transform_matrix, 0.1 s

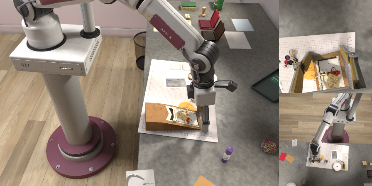R 278 669 773, -2 17 -98, 99 10 0, 83. Camera 840 508 1444, -70 -9 -71, -12 99 0
matrix: -0.102 0.995 -0.018 0.278 0.980 0.104 0.172 0.669 0.173 0.000 -0.985 0.773; gripper: 0.083

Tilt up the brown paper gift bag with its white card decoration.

matrix: -0.103 0.995 -0.017 0.278 0.979 0.104 0.173 0.669 0.174 0.001 -0.985 0.772; gripper: 0.082
